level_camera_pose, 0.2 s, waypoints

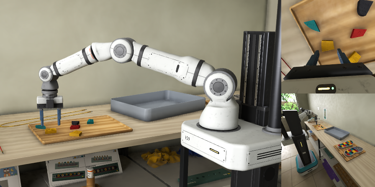R -400 437 1556, -1 100 0, 97 1 25, 61. Base. Camera 492, 0 19 98, 100 -1 0
R400609639499600500597501525061 B500500500

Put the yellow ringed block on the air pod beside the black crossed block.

R400614639499600500597501525061
